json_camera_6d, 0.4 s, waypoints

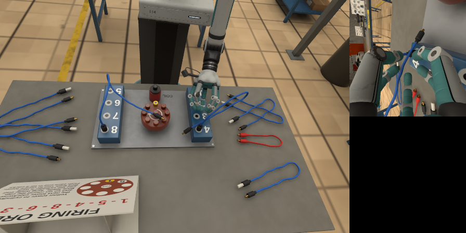R 109 -33 759, -19 98 -4, 62 14 77, 38, tips 0 -27 146, 26 -9 146, 16 22 146, -16 22 146, -25 -8 146. Base. Camera 1537, 12 -53 -84
{"arm": {"position": [0.109, -0.033, 0.759], "rotation": [-0.764, -0.121, 0.633, 0.618, 0.145, 0.773], "gripper": 0.038, "thumb": [0.000, -0.027, 0.146], "index": [0.026, -0.009, 0.146], "middle": [0.016, 0.022, 0.146], "ring": [-0.016, 0.022, 0.146], "little": [-0.025, -0.008, 0.146]}, "base": [0.000, 0.000, 0.000]}

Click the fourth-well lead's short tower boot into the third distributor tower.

{"arm": {"position": [0.142, -0.005, 0.751], "rotation": [-0.763, -0.121, 0.635, 0.619, 0.144, 0.772], "gripper": 0.038, "thumb": [0.000, -0.027, 0.146], "index": [0.026, -0.009, 0.146], "middle": [0.016, 0.022, 0.146], "ring": [-0.016, 0.022, 0.147], "little": [-0.026, -0.008, 0.146]}, "base": [0.000, 0.000, 0.000]}
